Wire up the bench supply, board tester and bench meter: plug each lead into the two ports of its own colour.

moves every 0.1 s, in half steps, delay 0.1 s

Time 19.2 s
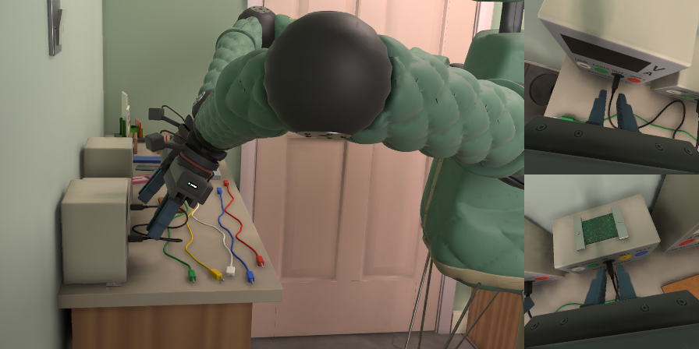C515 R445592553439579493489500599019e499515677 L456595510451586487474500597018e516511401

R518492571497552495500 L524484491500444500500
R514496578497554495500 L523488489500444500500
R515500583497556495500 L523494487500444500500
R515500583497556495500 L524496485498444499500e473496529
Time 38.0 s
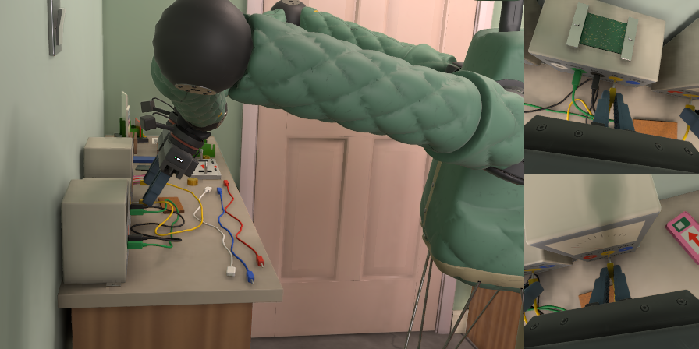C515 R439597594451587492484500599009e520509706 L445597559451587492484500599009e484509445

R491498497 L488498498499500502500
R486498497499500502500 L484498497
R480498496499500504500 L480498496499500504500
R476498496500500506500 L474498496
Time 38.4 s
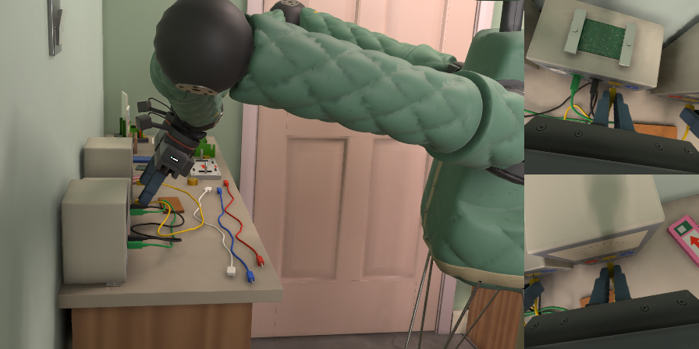C515 R437597594450586492484500599009e519510705 L443597559451586491483501599009e484510445

R474498496 L470498494500500506500e497506503
R468498496 L466500495e497504503
R466498495497500508500 L464500494501500509500e497506503
Le497506503
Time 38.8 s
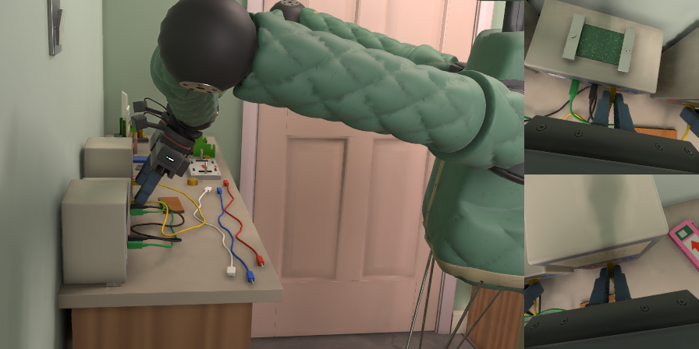C515 R436597593450586492484500599009e518510704 L442597559451587491484501599009e484510445

L470500496
R484498499501500504500 L480498497500500506500
R492496499499500502500e497498495 L490498499501500504500
R494496498
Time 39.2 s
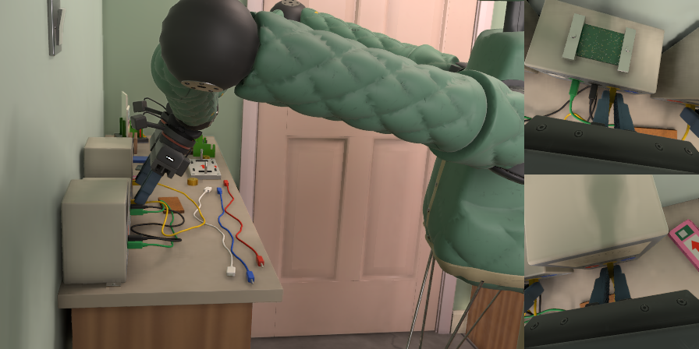C515 R436597593451587492483500599009e517511704 L442597559451587491483501599009e484510445

L491498497501500503500
hold
hold
R492496497501500503510 L491498497501500504510
R494496498 L492498497
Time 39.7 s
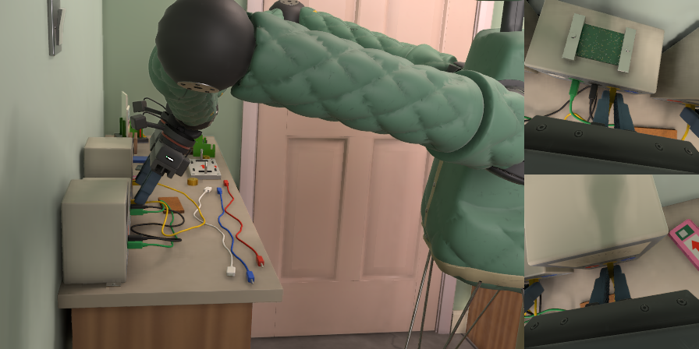C515 R436597593451587492483500599009e518510704 L442597559451587491484501599009e484509445

R496496499 L494498498
R504498499 L498498499
R508492501 L508494501
R510490501 L510490501
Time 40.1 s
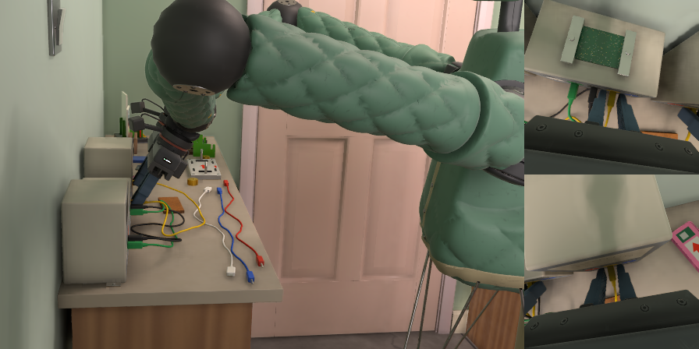C515 R435597593450586492483499599019e518509704 L440598558450586491484500599019e484509445

R508490501 L508488501
R508490501500502500500 L508488501
R514482503498512499500 L513482500500496500500
R522474505498524499500 L520474496501490498500
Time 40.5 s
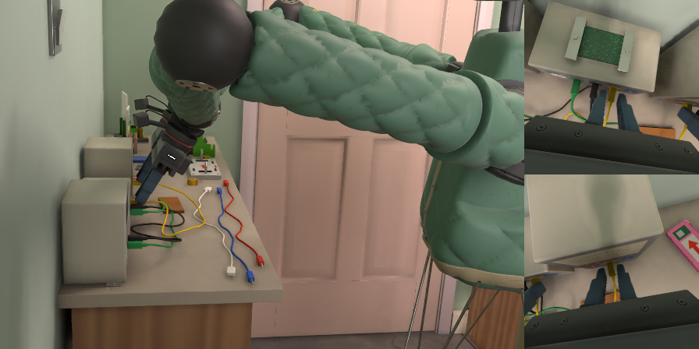C515 R436595594450586493485500599019e519508704 L442596559450586491483500599019e484508445

R528472511498536499500 L533472484501478498500
R530478516498546499500 L543476466503468499500
R532486519499552497500e487486477 L548484451503460499500
R533492521499554497500 L551494441501456498500
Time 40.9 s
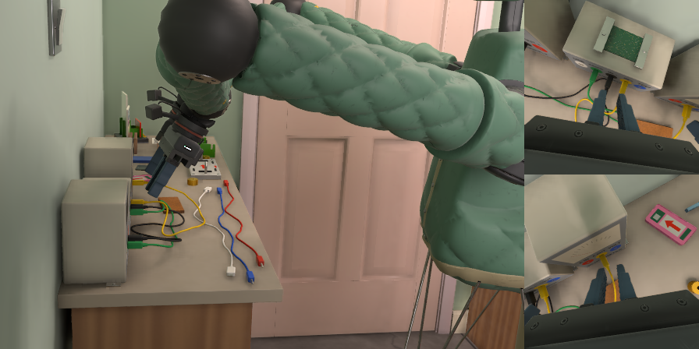C515 R442591597450587505514502599019e519506704 L449591554453587484466499594019e486506443

R532496523501556498500 L552498437501454498500e509502480
R534500526499556497500 L552500437501454498500e511504474
R534500526499554497500 L551500437503456499500e514508471
R534500526499554497500 L552500437501456498500
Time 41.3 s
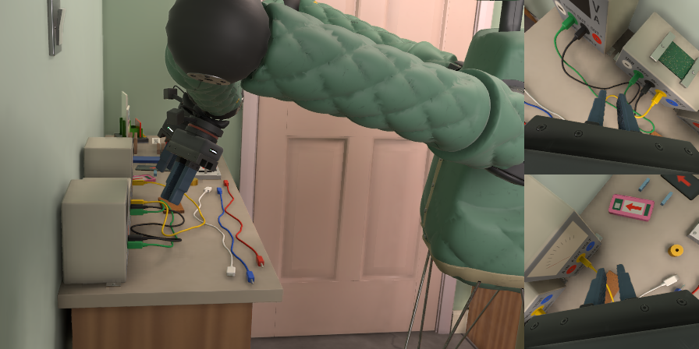C515 R449591602458588524553502585019e517502700 L460591540462588470436499577019e489505438

R532498525499552497500 L552498437501456498500
R534498526499554497500 L552498437501454498503
R535498527498554499500 L553498435501454496500
R534500526498554499500e494506494 L552498437503454497500e527512456
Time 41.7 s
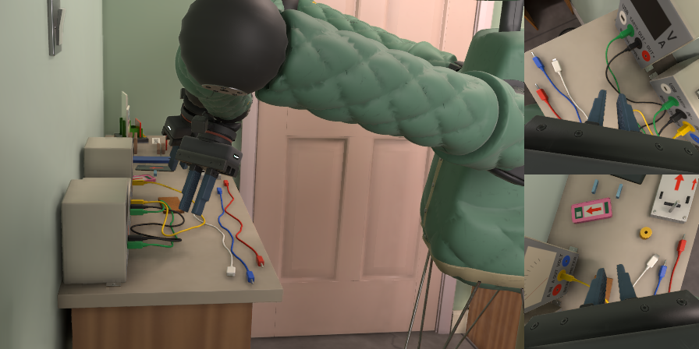C515 R456591607472589537582502557019e516503698 L471591527475588461414499552019e493507429

R533500528499554497500 L552500439503456499500
R532500525499554497500 L552500439501458498500
R532506525499554497500 L548508444501460498500
R532512525499552497500 L542516451501466498500
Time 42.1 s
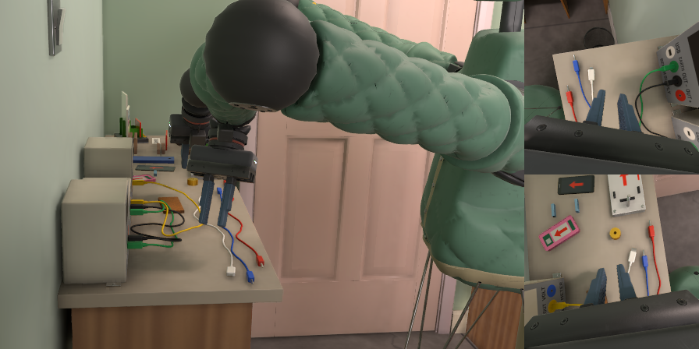C515 R462591613490589544598502520019e516503699 L482592513490590457402499521022e501509417

R535520528499544497500 L535522459501476498500
R534526530498534499500e507520517 L527522469500486500500
R530524525498526499500 L521520480500492500500e508514488
R520516515500516500500 L514514490498494499500
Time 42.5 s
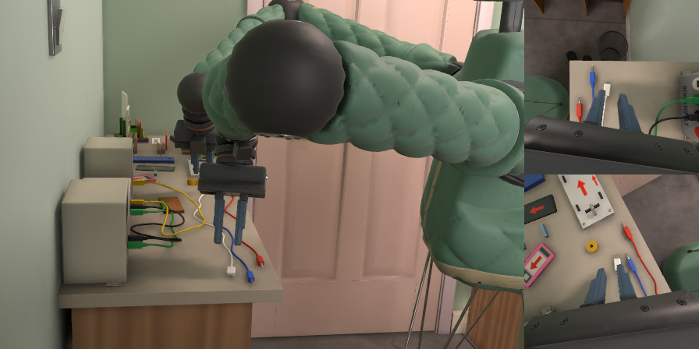C515 R469597619504590544599500490019e518507703 L489597505497590456400499506022e507514409

R510508508500508500500 L506506496
L503500499
hold
hold
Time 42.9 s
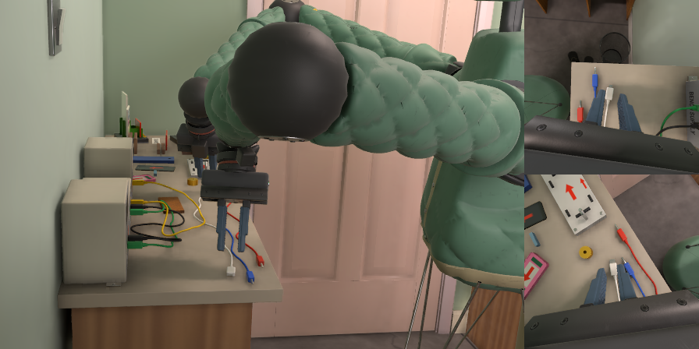C515 R471599620507590543599500484019e518508704 L490599503498590456400500504022e508515408

hold
hold
hold
L501496503
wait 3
R502514501500506500500 L504514499502496501500
R502528501500514500500 L505530497502492501500
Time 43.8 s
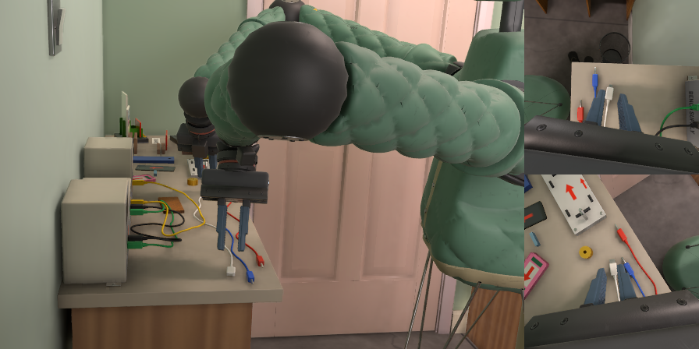C515 R471598620507590543599500484019e518508704 L490598504498590456400500504022e507515408

R502534501500512500500 L503534497500494500500
R502528501 L502528501
R504520501 L503518503500498500500
R504512501 L504510501
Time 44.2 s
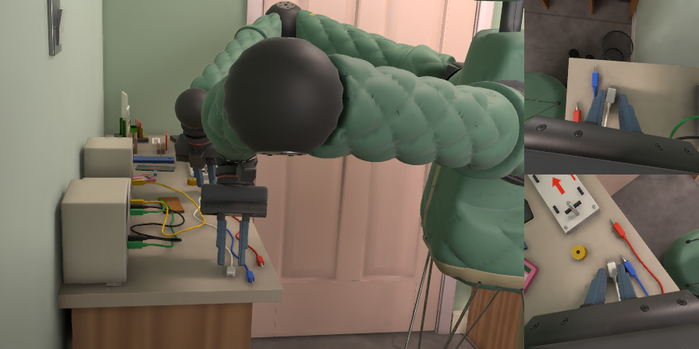C515 R471605620510590543597500477019e516512703 L490605503500590456400500500022e506519408

R502504501 L502504501
hold
R499498502500502500481 L502498501500500500478
R501498503
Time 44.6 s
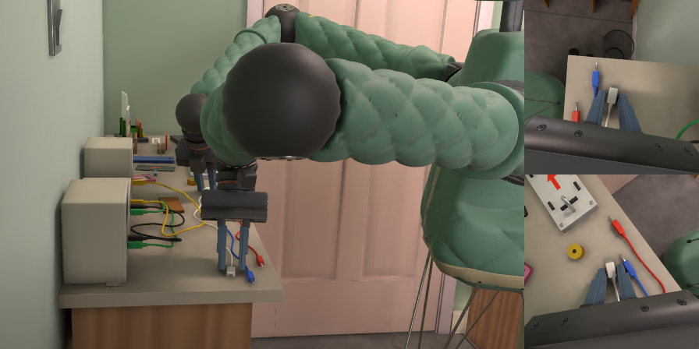C515 R471607620510590543597500477019e516513703 L490607503500590456400500499022e506520408

hold
hold
hold
hold
R500488500500488500500 L499488502500508500500
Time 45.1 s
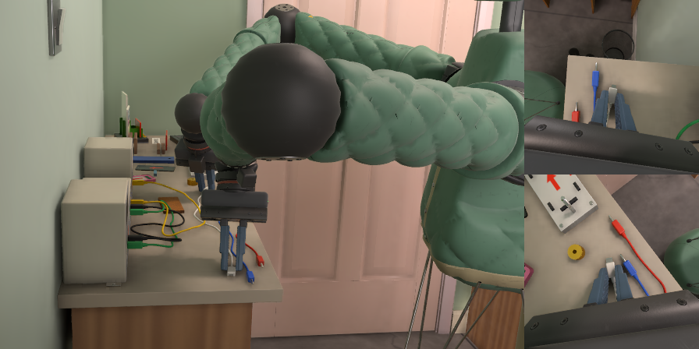C515 R471607620510590543597500476013e516513703 L490607503500590456400500499013e506520408

R498474499500474500500 L497474501500516500500e501486503
R498456499500462500500 L493458502500526500500e506476500
R498448499500454500500 L486450504500534500500
R496444501500448500500e520470511 L475446506500538500500
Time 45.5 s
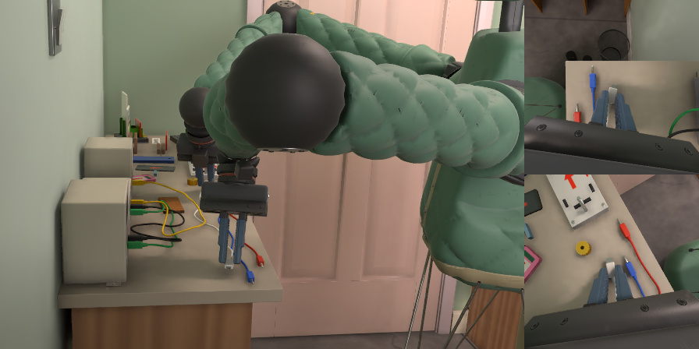C515 R470604619505590544599500489013e517510704 L490604503497590457400500507013e508517407

R492444499500444500500e523470514 L462446513499538502500
R489448496500444500500e521476513 L442450521499536502500
R482454492498446499500e517484512 L427460530500530500500
R462452481500450500500 L422472539500528500500
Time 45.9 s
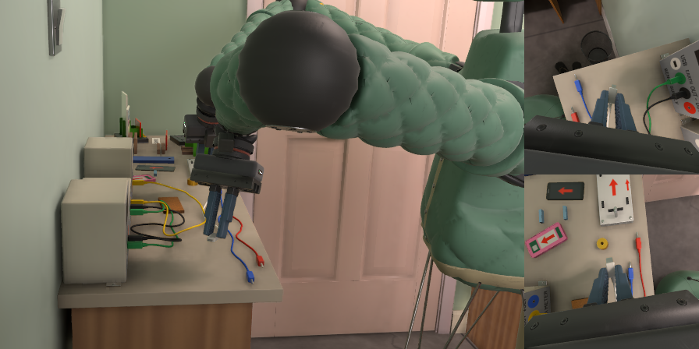C515 R468591619485590542594500533013e523503707 L481592505484590460407500537013e509512407

R446454472500452500500 L430482544499528502500
R440462459500454500500 L446492543499536502500
R442472451499456502500 L461496542500542500500e479496527
R463484452499454502500 L470500545500546500500e480498523
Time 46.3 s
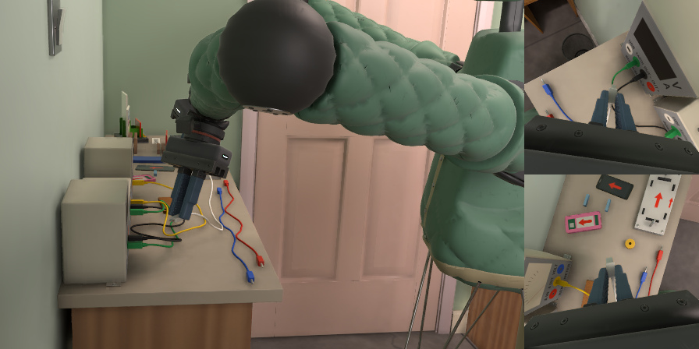C515 R458582613472590534576499565013e523500705 L466588514475590464418500557013e504509414

R485494461499450502500 L475502549501546503500e480504523
R503502467497446501500 L479504552501546503500e480508521
R513504468498446499500 L479506552500546500500e480508523
R520506466500446500500 L477508551500546500500e481510519
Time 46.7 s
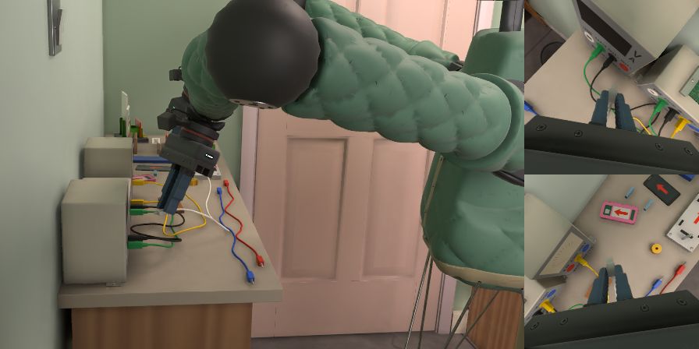C515 R452581604462590523552500586013e522500705 L460589523465590473439500579013e501508418

R522510465500446500500 L478508547500544500500e484510518
R521512467500446500500 L481508538500540500500e487512513
R516512470500448500500 L482510530502534501500e491512508
R508516475498460499500 L481516519502522501500e489516507
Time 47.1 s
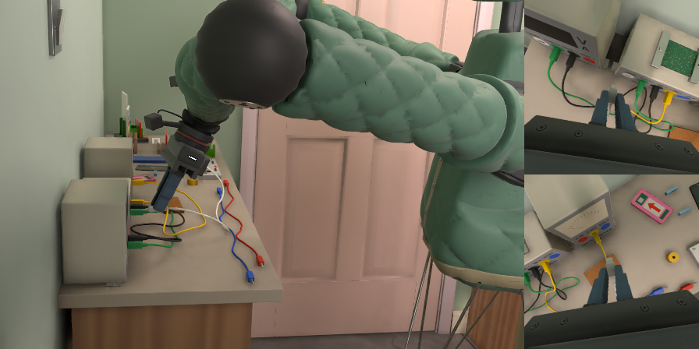C515 R456583597456590506513500599013e524503708 L455591533459590486469501595013e498509421

R500522481498472499500 L479520512500512500500
R492522487500484500500 L483518507
R490518492500492500500 L489512503
R494508498 L496504499
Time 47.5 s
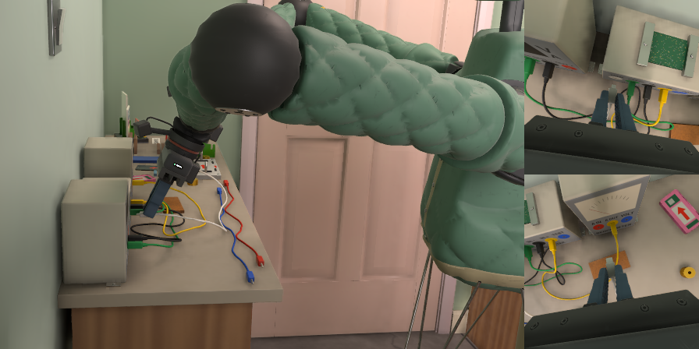C515 R456588591457590494485500599013e523507709 L449596537457590492483500599013e497512422

hold
hold
hold
R502498501 L497498501
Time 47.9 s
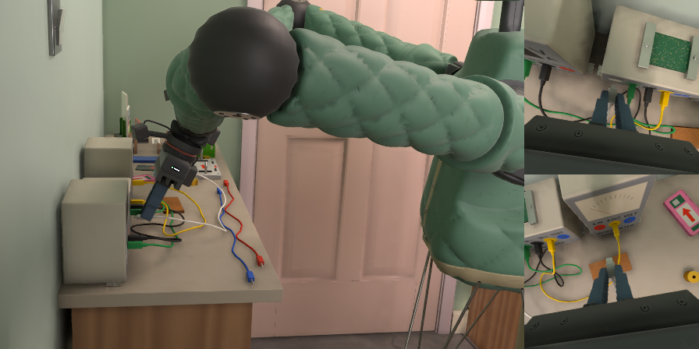C515 R455589591457590493484500599013e523508709 L449597537457590492483500599013e496512422

L494498500500502500500
L494498500
L496496499
L494496500
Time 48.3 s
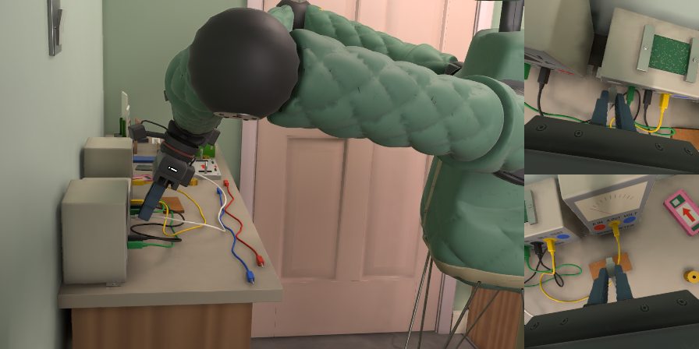C515 R455589591457590493484500599013e523508709 L447597537457590493484500599013e496513422

L492496499499500502500
L492498499
L488498498501500504500
L482498498
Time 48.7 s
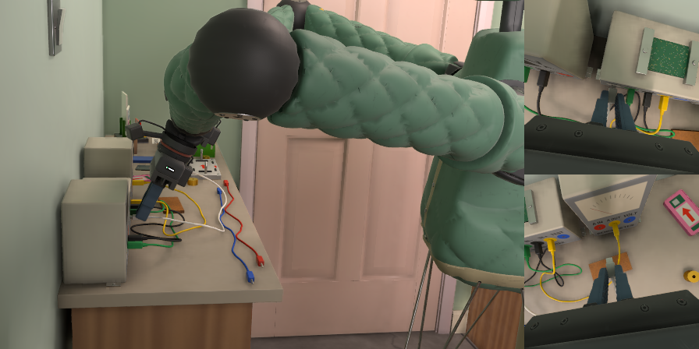C515 R456589591457590493484500599013e523508709 L447597536457590493484500599013e496513422

L476498496500498506500
L474498496
L474498496499500508500
hold
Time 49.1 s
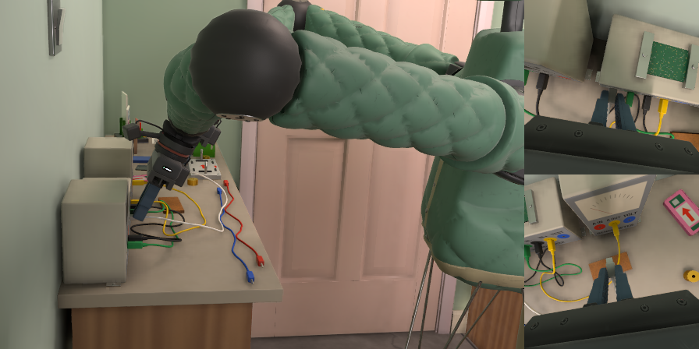C515 R456589591457590493484500599013e523508709 L445597536457590493484500599013e496513422

L476498496
L482498498500500506500
L490498499501500504500
hold
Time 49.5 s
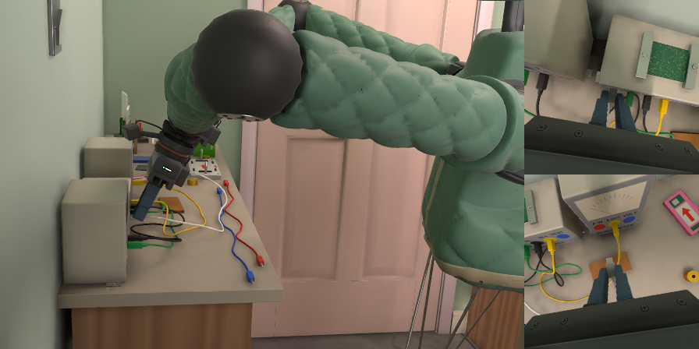C515 R456589591457590493484500599013e523508709 L445597536457590493484500599013e496513422

L490496499
hold
hold
L492498499499500502510
hold
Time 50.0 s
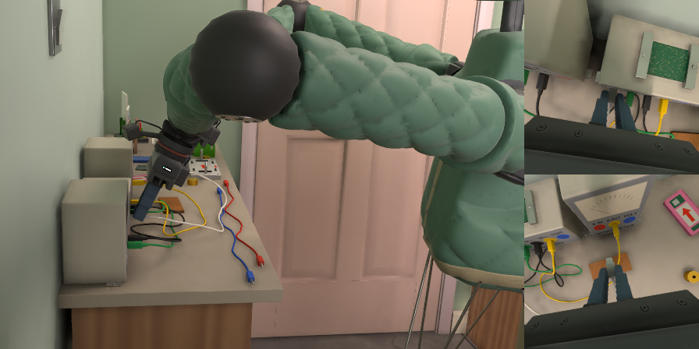C515 R455589591457590493484500599013e523508709 L445597536457590493484500599013e496513422

L496496501501500504500
L500498500
L508494501
L510492501
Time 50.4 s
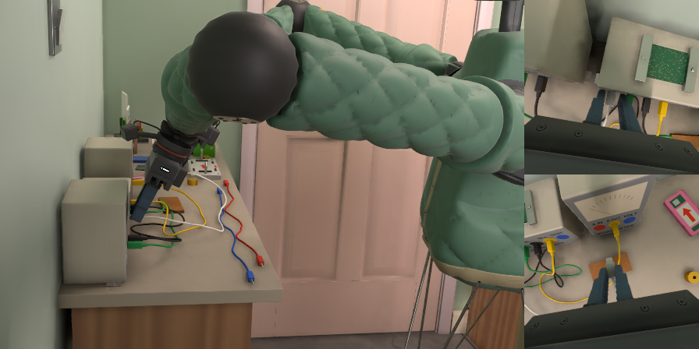C515 R455590591457590493484500599013e523508709 L444597536457590493484500599023e496513422

L508490503
R503498499 L508488503
R503498484 L518478502500496500500
R504498463e473498468 L532466498500492500500e503480505
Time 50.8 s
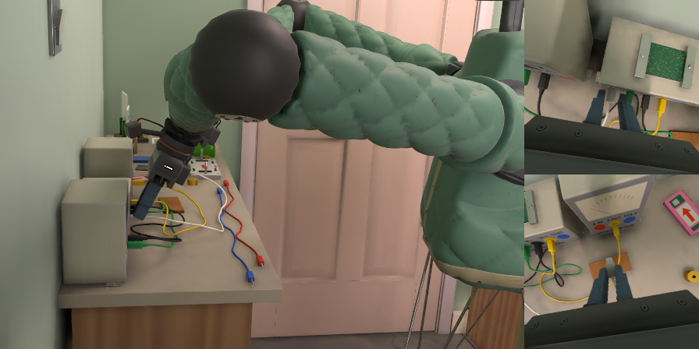C515 R456589591457590493484500599013e523508709 L446596536456590493484500599023e497513421

R507498441e458494448 L547456473498484499500
R509498423e448498434 L555456442497476501500
R511498404e440500421 L554468415499472502500
R511498396e439500412 L547482398500470500497
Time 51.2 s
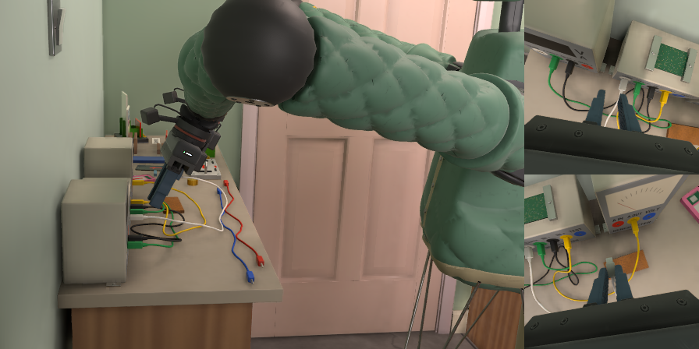C515 R456590579457590493484500599013e515506699 L455588530457589487473500596023e502508417

R509498396e442502409 L542486392500470500497
R509500398e445504406 L542488392498472499500
R511500398e448508403 L544488392497472501500
R511498396e452506402 L544486394497470501500
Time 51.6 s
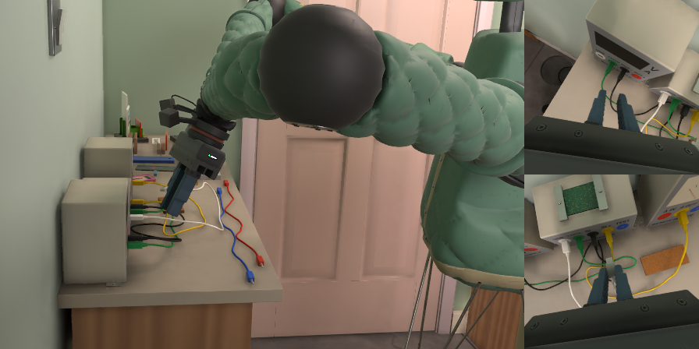C515 R458590557457590494484500599013e503504680 L464585508460589479453500588020e517511400

R510498400e459506402 L543486396500470500500
R510498400e463508401 L543488396498472499500
R510498400e467510403 L541488396497472501500
R511498398 L544486394497470501500
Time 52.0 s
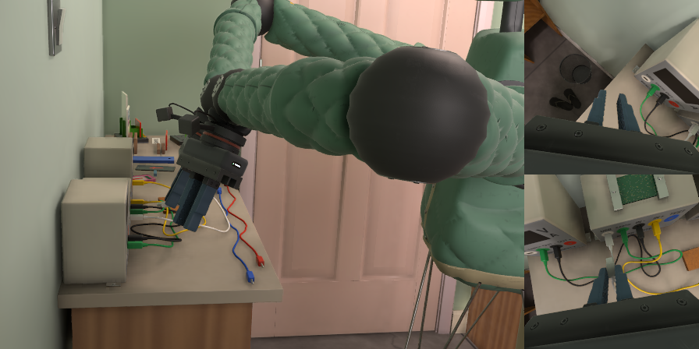C515 R460590535457590493484500599013e495504658 L473583485465589471435500576020e537519384

R510498400 L543486396499472502500
R511500403 L539488401498472499500
R510498406 L535488413498476499500
R506498420 L530490430498480499500
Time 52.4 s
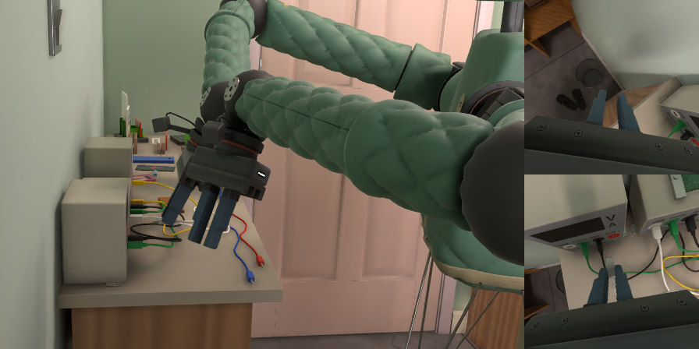C515 R462591512457590493484499599013e490505637 L482581462472589463421500561020e559531372

R500504437 L523492451497486501500
R490510453 L514492471497490501500
R482516473 L506494487
R475522485
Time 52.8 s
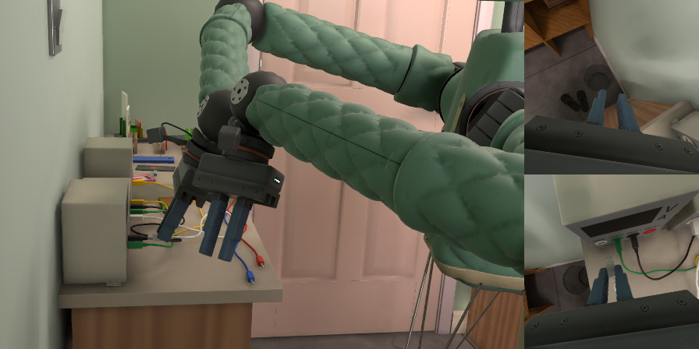C515 R461592497457590493484500599013e488508623 L486580450476588460414500551020e570538369

R477518492 L501498503500500500500
R484512497
R494504500 L504496501
hold
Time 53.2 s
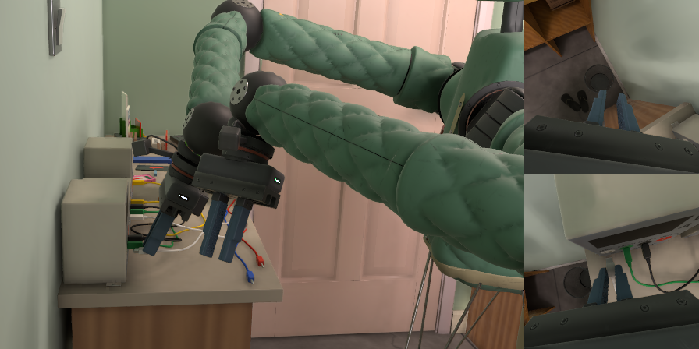C515 R457597495457590493484500599013e487511620 L486580449476588459414500551020e570539368

hold
hold
R497496501
R494496500
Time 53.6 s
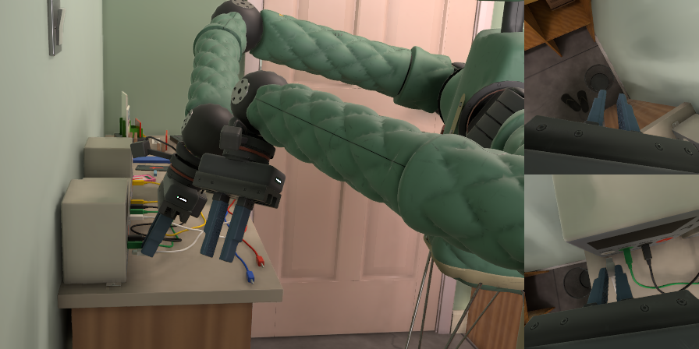C515 R456597495457590493484500599013e487512620 L487580449476588459414500551020e571539368

R494496500
R496496501
R496496501
R494496500
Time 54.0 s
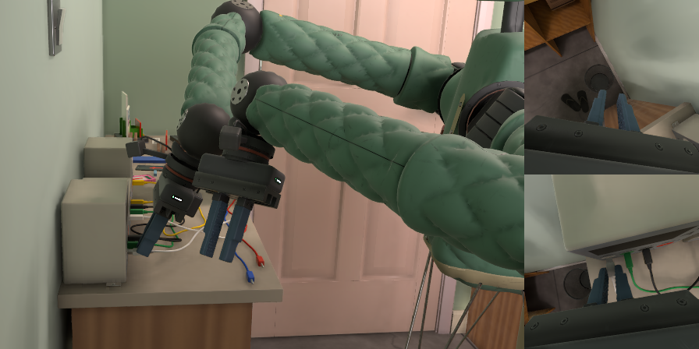C515 R454597495457590493484500599013e487512620 L487580449476588459414500551020e570539368

R492496499499498502500
R488498498499498504500
R480498497498500506500
R472498497
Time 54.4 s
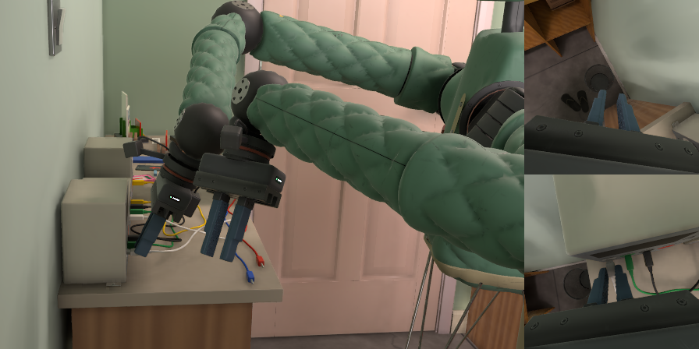C515 R454597494457590493483500599013e487512620 L487580449476588459414500551020e570539368

R466498495497500508500
R466498495
R470498496497500509500
R472498497
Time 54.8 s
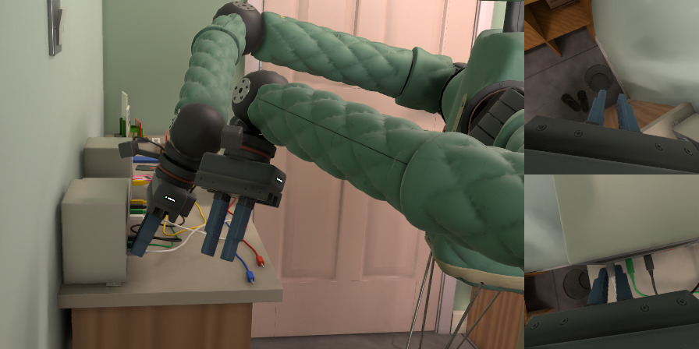C515 R452597494457590494483499599013e487513619 L487579449476588459414500551020e570539368

R482498498496500507500
R490496499497500503500
R492496499
hold
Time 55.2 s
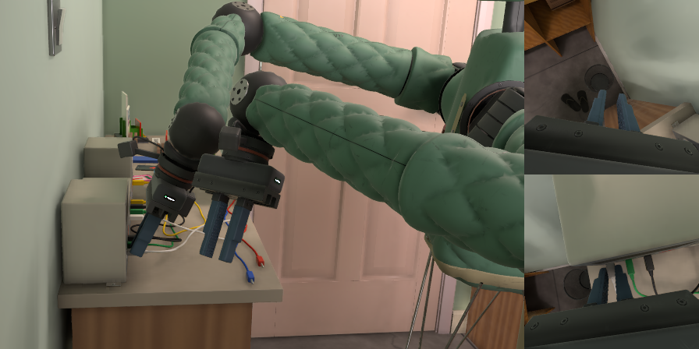C515 R452597494458590493483499599013e487513619 L486580449476588459414500551020e570539368

hold
R492496499499500504510
hold
R496498499
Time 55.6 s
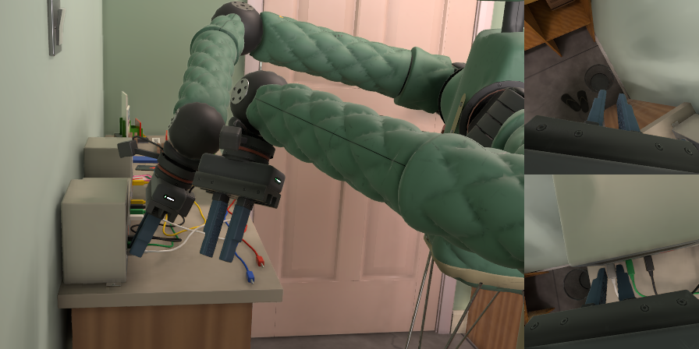C515 R451597494457590493483499599023e487513619 L487580449476588459414500551020e570539368

R508496503
R509494503
R508492503
R508492503
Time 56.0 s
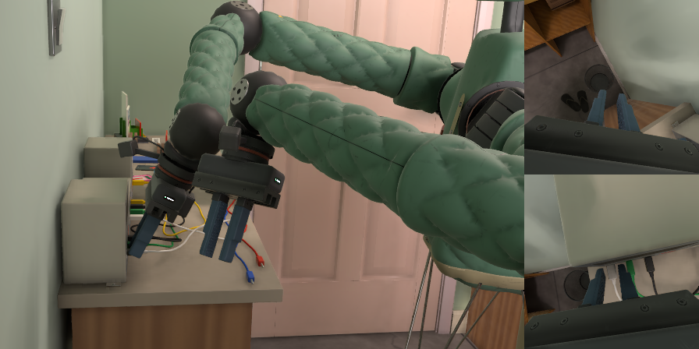C515 R452597494456590493483500599023e487512619 L486580449476588459414500551020e570539368

R508488503
R514476509500504500500
R521468520500510500500
R527470547499522502500
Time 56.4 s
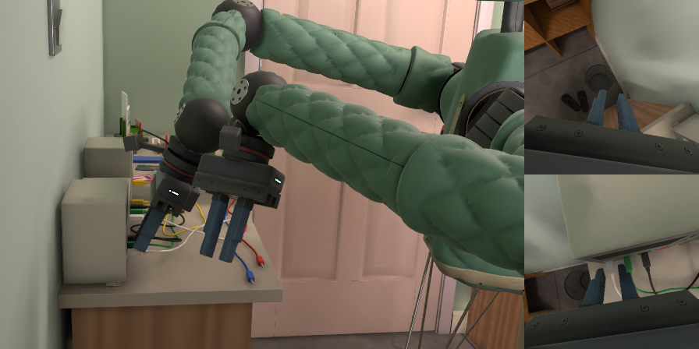C515 R454594495456590494486500599023e487511620 L487580449476588459414500551020e570539368

R527480577499532502500e508474534
R522488598502538501500
R522494606502540501500
R522500611502540501500
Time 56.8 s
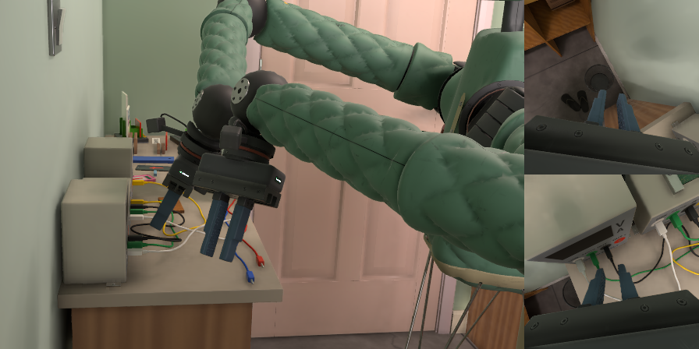C515 R459590512455589505509500600023e489504628 L487580449476588459414500551020e570539368

R522500613502540501497
R522498613502542501500
R522498611502542501500
R521500608502540501500
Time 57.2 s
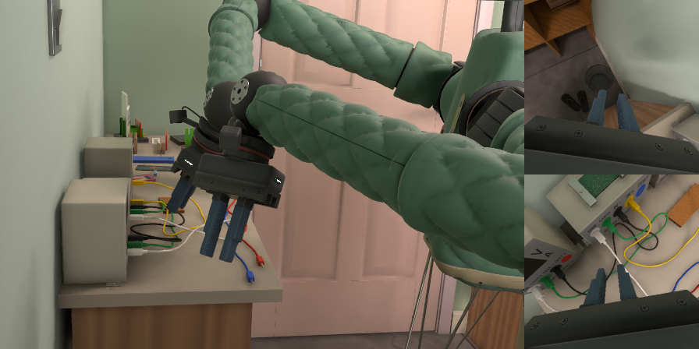C515 R463590536458589519539499592020e492501643 L487580449476588459414500551020e571539368

R520500610502540501500e518494561
R522500611502542501500
R523498607501540503500
R521498608502540501500
